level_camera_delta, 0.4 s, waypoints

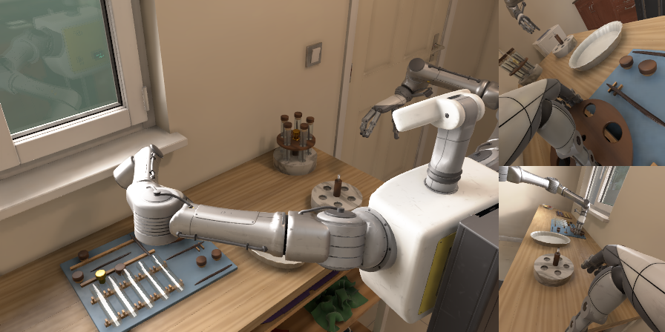R 459 774 1408, -12 93 -35, -97 -18 -16, 104, tips 9 -10 133, 25 112 135, 6 113 135, -11 113 131. L -235 916 1096, 0 100 0, -94 0 -34, 104, tips 9 10 133, 25 -109 136, 6 -111 136, -11 -109 131. Base. Camera 1799, 0 54 84, 100 1 0

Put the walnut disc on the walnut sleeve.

R500500500t500500500i500500500m500500500r500500500 L504475500500500500485t500474504i499514503m500509501r500503501 B500500500
